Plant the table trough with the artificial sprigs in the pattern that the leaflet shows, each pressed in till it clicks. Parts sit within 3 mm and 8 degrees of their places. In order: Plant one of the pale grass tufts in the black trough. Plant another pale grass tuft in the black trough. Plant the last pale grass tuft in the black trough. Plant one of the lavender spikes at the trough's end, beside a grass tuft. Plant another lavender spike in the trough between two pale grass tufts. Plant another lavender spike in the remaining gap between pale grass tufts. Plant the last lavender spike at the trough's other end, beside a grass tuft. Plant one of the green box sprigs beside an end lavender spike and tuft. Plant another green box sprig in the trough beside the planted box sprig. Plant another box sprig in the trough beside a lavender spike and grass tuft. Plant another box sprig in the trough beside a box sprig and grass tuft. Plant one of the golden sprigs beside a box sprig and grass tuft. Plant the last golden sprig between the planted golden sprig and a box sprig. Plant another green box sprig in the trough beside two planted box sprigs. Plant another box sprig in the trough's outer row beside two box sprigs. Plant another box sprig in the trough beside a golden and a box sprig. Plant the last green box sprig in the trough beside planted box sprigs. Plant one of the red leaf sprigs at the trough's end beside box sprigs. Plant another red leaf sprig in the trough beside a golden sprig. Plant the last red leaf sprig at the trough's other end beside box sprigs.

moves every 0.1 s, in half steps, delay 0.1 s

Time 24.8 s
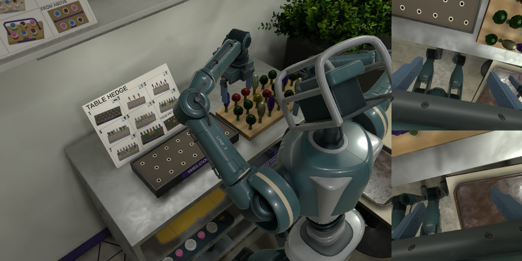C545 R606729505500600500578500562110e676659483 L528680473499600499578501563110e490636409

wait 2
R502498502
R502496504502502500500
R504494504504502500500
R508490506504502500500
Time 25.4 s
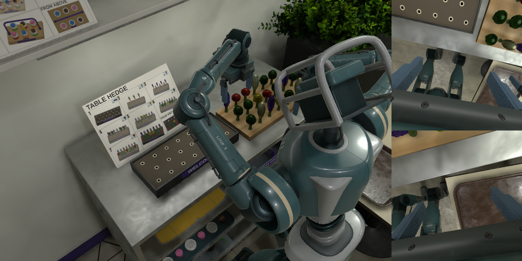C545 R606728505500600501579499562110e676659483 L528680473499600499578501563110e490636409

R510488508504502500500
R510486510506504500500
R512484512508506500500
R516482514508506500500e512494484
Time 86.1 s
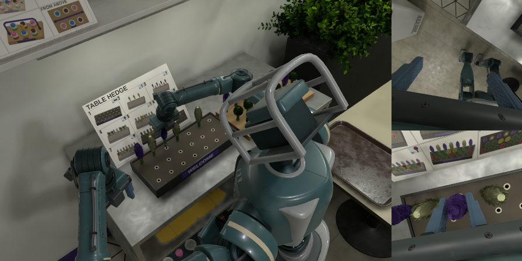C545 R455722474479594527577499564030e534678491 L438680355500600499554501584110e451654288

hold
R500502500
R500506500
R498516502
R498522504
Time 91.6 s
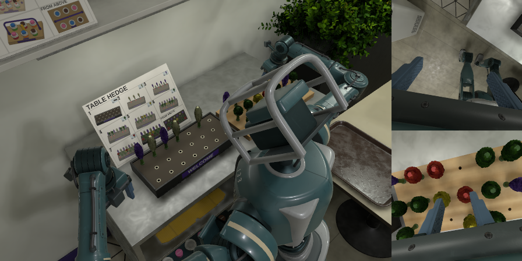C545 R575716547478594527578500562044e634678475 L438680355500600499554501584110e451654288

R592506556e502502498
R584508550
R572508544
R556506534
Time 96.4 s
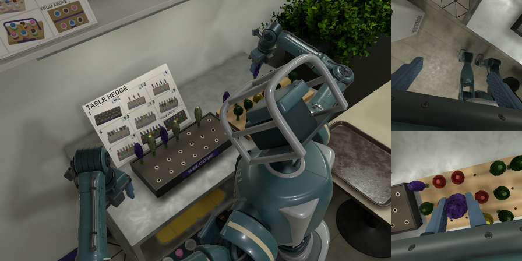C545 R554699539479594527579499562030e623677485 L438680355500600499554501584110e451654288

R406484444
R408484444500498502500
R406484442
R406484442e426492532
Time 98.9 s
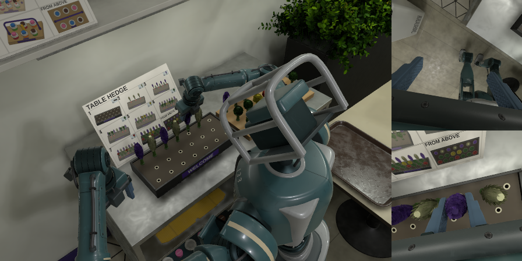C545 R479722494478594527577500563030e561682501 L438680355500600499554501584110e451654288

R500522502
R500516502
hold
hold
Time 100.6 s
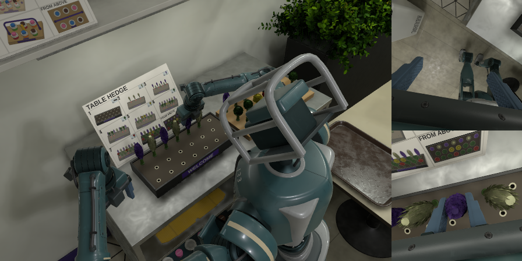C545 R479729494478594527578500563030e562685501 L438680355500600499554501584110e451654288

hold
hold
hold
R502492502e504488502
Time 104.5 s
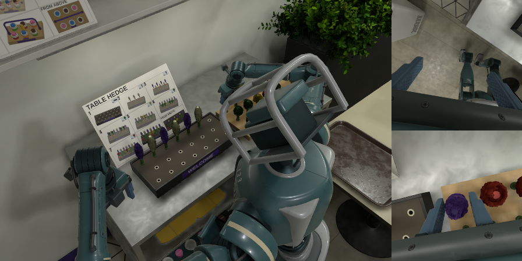C545 R523735533479594527579500561037e606680496 L438680355500600499554501584110e451654288

hold
hold
hold
R500492500
R500476500
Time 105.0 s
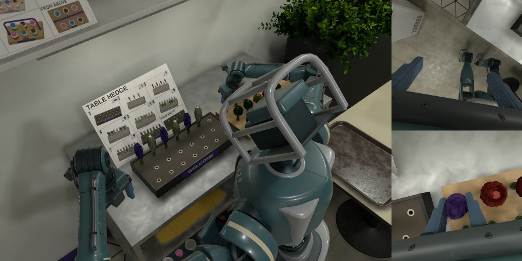C545 R523735533479594527579500561030e606680496 L438680355500600499554501584110e451654288

R496458498
R494442494
R480440480
R458454460500498500500e468494514
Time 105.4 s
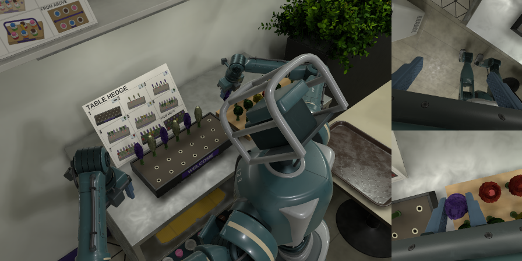C545 R522723531479594527579500561030e605680496 L438680355500600499554501584110e451654288

R440468446e452494518 Le502496498
R434480440500498500500e444496520
R438490442
R444498448500498500500
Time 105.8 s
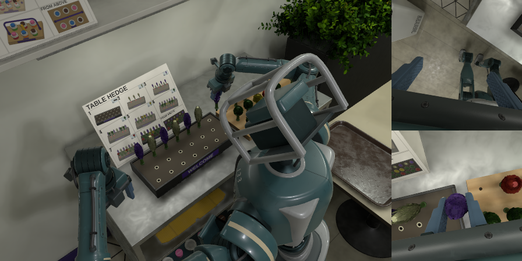C545 R510719520479594527578500562030e597679499 L438680355500600499554501584110e451654288

R460508462
R480520480500498502500
R494522494
R500512498
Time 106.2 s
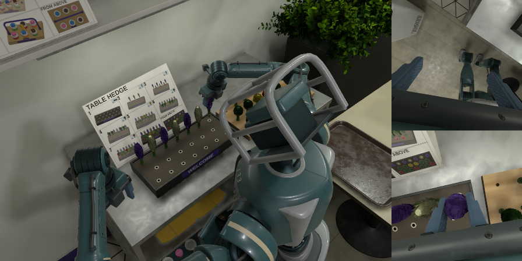C545 R503721513478594527577500563030e589680501 L438680355500600499554501584110e451654288

hold
hold
hold
R500504500
R502510498
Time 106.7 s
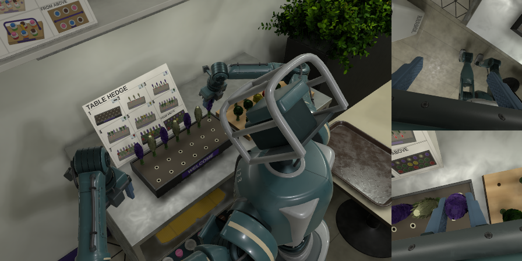C545 R503722513478594527577500563030e589680501 L438680355500600499554501584110e451654288

R500518500
R498522504
R498516504
hold
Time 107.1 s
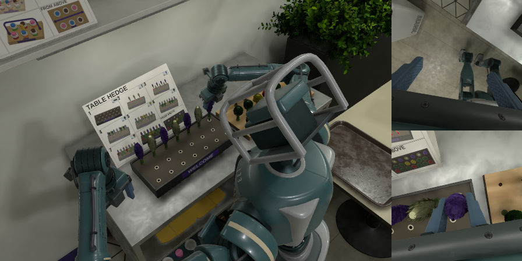C545 R503726514478594527577500563030e589681501 L438680355500600499554501584110e451654288

hold
R500512498
R500524498
R502530498
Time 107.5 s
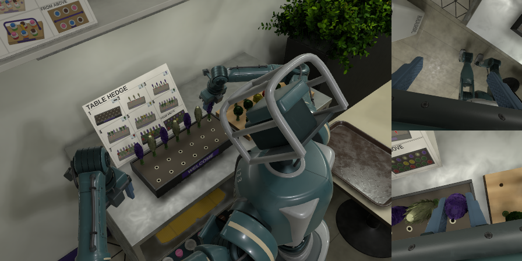C545 R503728513478594527577500563030e589682501 L438680355500600499554501584110e451654288

R500526500
R500524500
R500520500
R500508500498500498500
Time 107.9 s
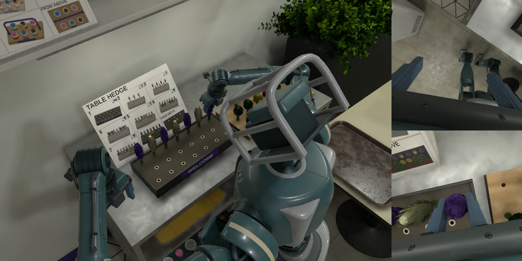C545 R503730513477594527577500563030e589682501 L438680355499600500554501584110e451654288

R502496498
R502492498
hold
hold
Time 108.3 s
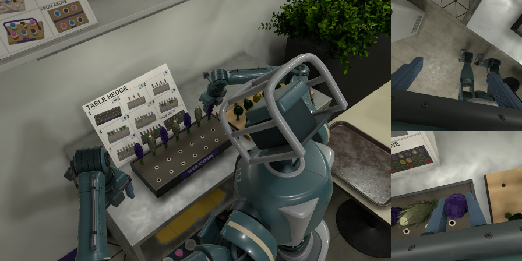C545 R503730514478594527577500563030e589682501 L438680355500600499554501584110e451654288

hold
R500492498500500498522
hold
hold
hold
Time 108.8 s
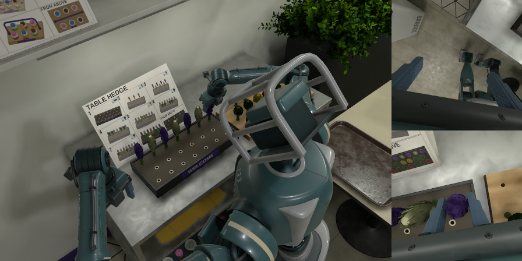C545 R503728513478594527577500563039e589682501 L438679355500600499554501584110e451654288

hold
hold
R502498500
R502482502
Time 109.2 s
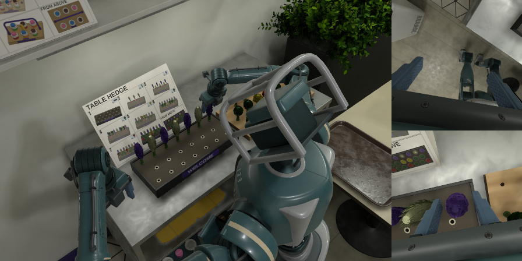C545 R503728513479594527577499563052e589682501 L438680355500600499554501584110e451654288

R504464504
R512444508
R522430516
R542438532
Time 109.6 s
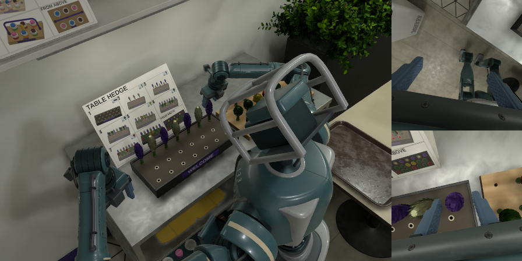C545 R505719515479594527577500563052e590680501 L438680355500600499554501584110e451654288

R560462548
R574490558500502500500
R580512560
R582522560
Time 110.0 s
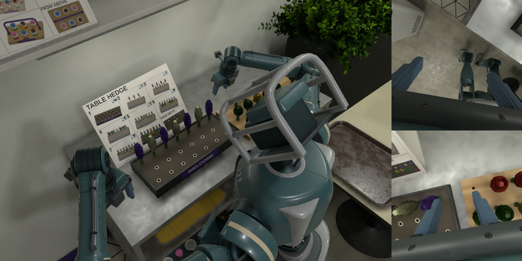C545 R520713527478594527578500563052e604678497 L438680355500600499554501584110e451654288

R584522562
R582522562
R582522562500502500500
R582522560
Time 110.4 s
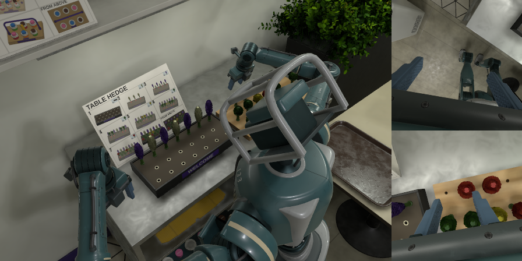C545 R536718538478594527578500563052e613677492 L438680355500600499554501584110e451654288

R582522560e530498482
R582522562500502498500e524502486
R582522562e518502488
R582522562e514500490
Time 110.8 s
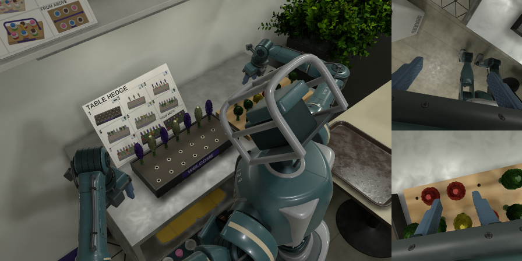C545 R554722552479594527578500562052e620677487 L438680355500600499554501584110e451654288

R582522560
R574518554
R564516548
R546514536500502500500
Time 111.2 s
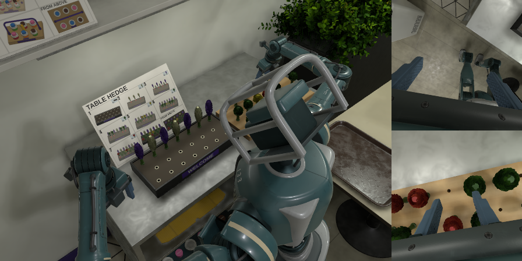C545 R571727564479594527579500562052e622676486 L438680355500600499554501584110e451654288

R530510524
R516504512
hold
R502500500
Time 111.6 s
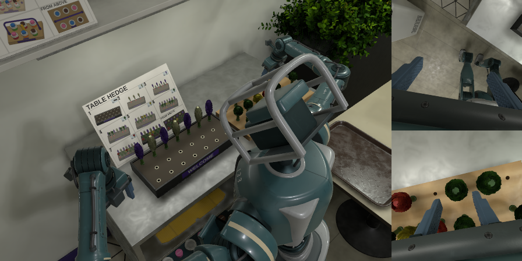C545 R577729568479594527579500561052e621677487 L438680355500600499554501584110e451654288

hold
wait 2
R494514506
R488528512
R486542516
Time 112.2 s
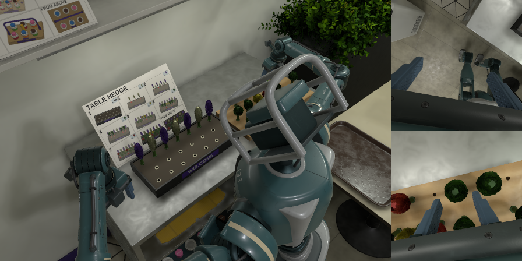C545 R576732570479594527579500561052e620677488 L438680355500600499554501584110e451654288

R488548514
R490542510
R494528508
R498514504
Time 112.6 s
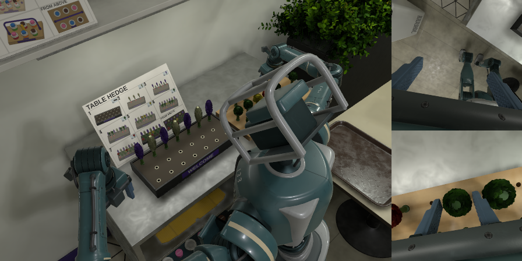C545 R574740572479594527579500561052e616678490 L438680355500600499554501584110e451654288

hold
hold
hold
R500500500500500498460
R500500500500500498460
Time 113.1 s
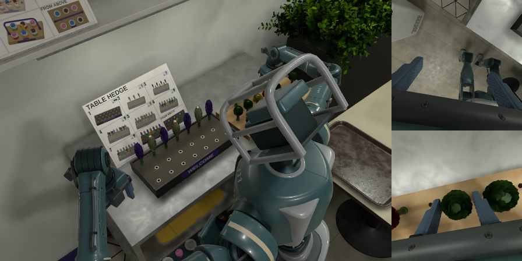C545 R574741572479594527579500561052e616678490 L438680355500600499554501584110e451654288

R498500500500500500460
R498500500500500502460
R500500500500500500490
R502500500500500500490
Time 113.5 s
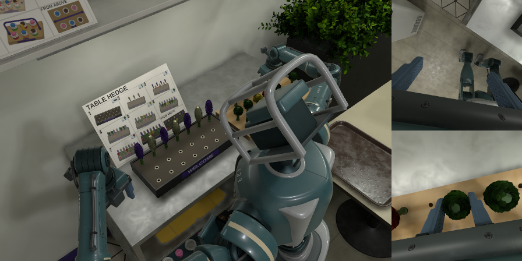C545 R573741572479594527579500561038e616678490 L438680355500600499554501584110e451654288

R500490500500500500490
R500472500500500500490
R494452496
R486436488
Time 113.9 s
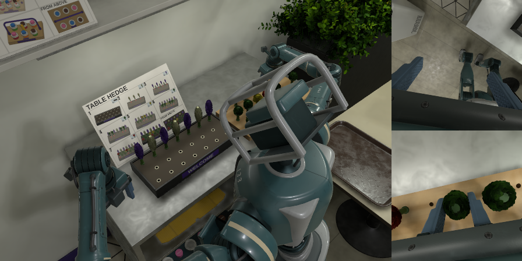C545 R573737572479594527579500561037e616678490 L438680355500600499554501584110e451654288

R470432472
R450440452
R436448440
R432452434
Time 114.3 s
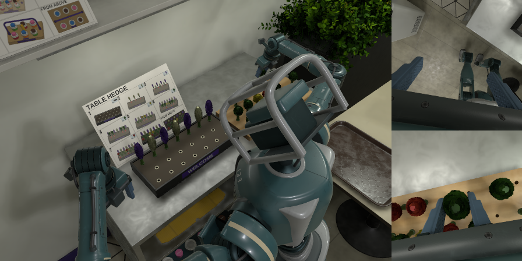C545 R567725566479594527579500561037e619677489 L438680355500600499554501584110e451654288

R430456432
R430462432
R426466430
R424472428500498500500
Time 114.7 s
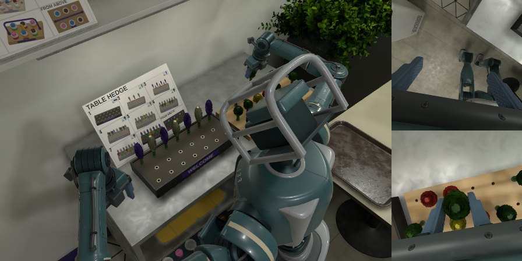C545 R552715552480594527579500561037e619676488 L438680355500600499554501584110e451654288

R424476428
R426476428
R424476426
R424476428
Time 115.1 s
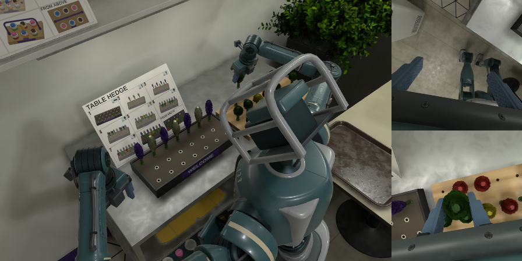C545 R536709536480594527579499562037e613677492 L438680355500600499554501584110e451654288

R424476428e446494524 Le500500500
R424476428500500502500
R426474428
R426480426
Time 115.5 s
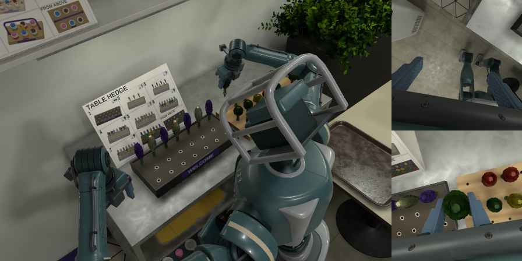C545 R519703520479594528579499562037e601676498 L438680355499600499554501584110e451654288

R424486426
R424498426498498500500
R426508428
R426518428
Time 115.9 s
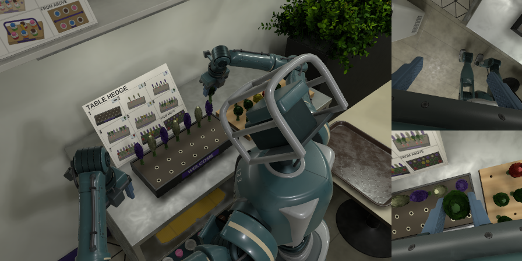C545 R503701504479594527579499562037e583675502 L438680355499600499554501584110e451654288

R426526428
R426530426e416500494
R428532428
R428530428500498502500
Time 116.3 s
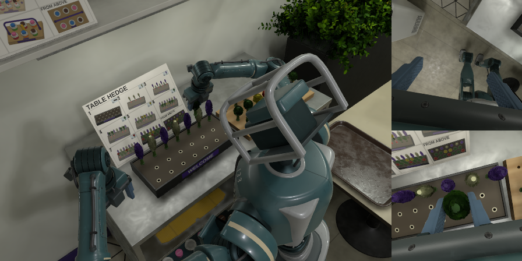C545 R487706489480594527578499562037e564675502 L438680355499600499554501584110e451654288

R428532430
R428532428
R426532428
R428532428e416506458
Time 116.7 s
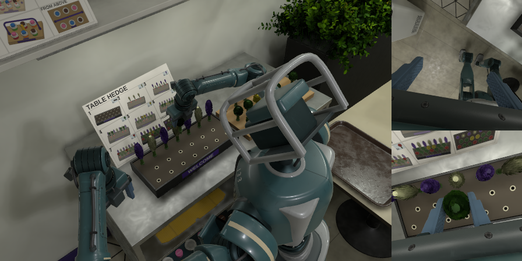C545 R471713473479594527578499562037e544677496 L438680355499600499554501584110e451654288

R428532428e420504452
R428530430e420508444
R432530434e430510444
R442532442
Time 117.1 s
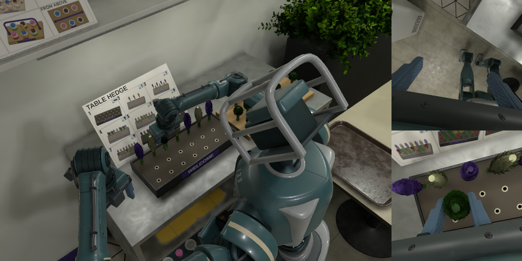C545 R453720456480594527578499562037e522679482 L438680355500600499554501584110e451654288

R460534460
R480536478
R492526494
hold
